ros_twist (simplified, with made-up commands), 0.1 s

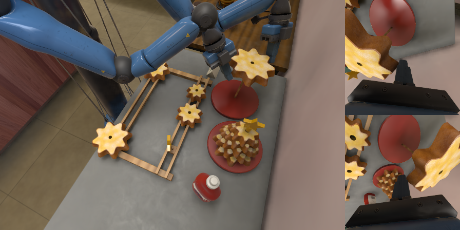R 542 194 214, 54 10 -84, 42 83 36, 0. L 627 362 217, 34 -31 -89, 45 89 -14, 0. Base. Camera 661 -264 712, -32 36 -88, 78 62 -3

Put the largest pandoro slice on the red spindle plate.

right_twist: {linear: {x: 0.003, y: -0.005, z: -0.029}, angular: {x: 0.00, y: 0.00, z: 0.00}}
right_gripper: {position: 0.000}
left_twist: {linear: {x: 0.003, y: -0.004, z: -0.026}, angular: {x: 0.00, y: 0.00, z: 0.00}}
left_gripper: {position: 0.000}
cmd_vel: {linear: {x: 0.000, y: 0.000}, angular: {z: 0.00}}
